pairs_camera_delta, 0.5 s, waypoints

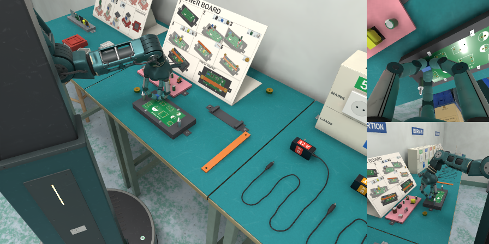R -91 -97 1102, -5 73 68, -26 65 -72, 8, tips 0 -11 151, 11 6 151, -12 7 151. Base. Camera 754, -2 -71 -71

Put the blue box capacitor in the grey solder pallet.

position x=+2 y=+3 z=-3 grip=-8 thumb thumb_x=-1 thumb_y=+4 thumb_z=-3 index index_x=-1 index_y=-2 index_z=-1 middle middle_x=+4 middle_y=-6 middle_z=-3 | base forward=+0 left=+0 turn_left=+0.0
